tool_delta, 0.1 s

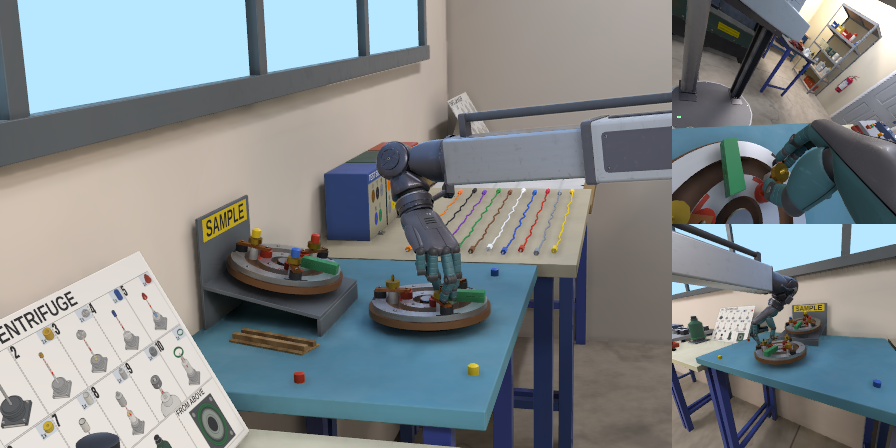R 157 445 1527, -1 100 1, 39 1 -92, 28, tips 22 27 122, 23 70 123, 7 70 123, -9 31 78, -18 32 70. Base. Camera 1369, -1 21 98, 100 4 0

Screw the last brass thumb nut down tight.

R498501500500500500499t490501500i500500500m500497500r500500499l500500501 B500500500
